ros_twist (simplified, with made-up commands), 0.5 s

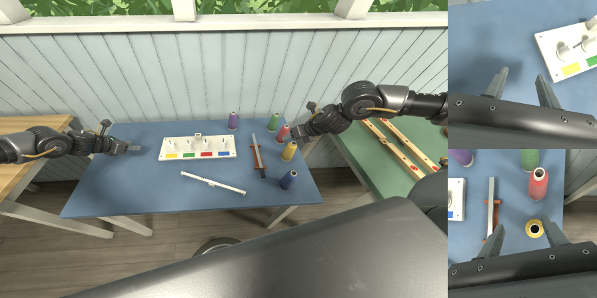R 485 -422 156, 49 3 -87, 5 -100 -1, 66. L 665 286 94, 48 -43 -76, -66 -75 0, 50. Base. Head -14 52. Camera 123 -19 641, 60 -15 -79, -25 -97 0

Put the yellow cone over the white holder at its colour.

right_twist: {linear: {x: -0.013, y: -0.032, z: -0.009}, angular: {x: 0.00, y: -0.02, z: 0.02}}
right_gripper: {position: 0.066}
left_twist: {linear: {x: 0.000, y: 0.000, z: 0.000}, angular: {x: 0.00, y: 0.00, z: 0.00}}
left_gripper: {position: 0.050}
cmd_vel: {linear: {x: 0.000, y: 0.000}, angular: {z: 0.000}}
head: {pan: 0.00, tilt: 0.00}
